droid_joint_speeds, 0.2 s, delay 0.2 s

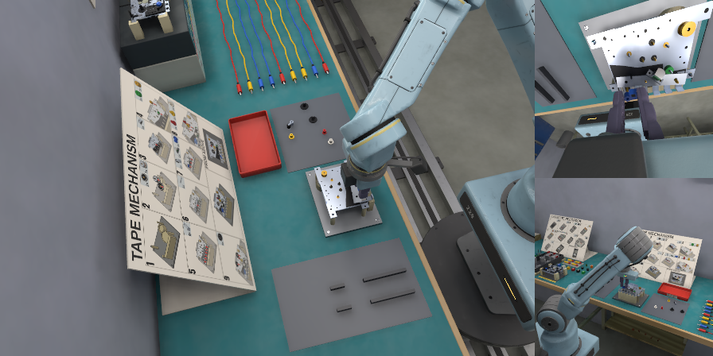R joints -112 -44 -100 124 -71 70 21, 443 -79 84, 0 1 -100, 1 -100 -1, 17. Torso joints 379. Camera 622 276 791, 0 -52 -85, -97 19 -12

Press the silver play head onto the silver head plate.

[0.00, -0.01, -0.01, 0.01, -0.01, -0.01, 0.01, 0.90, 0.000]
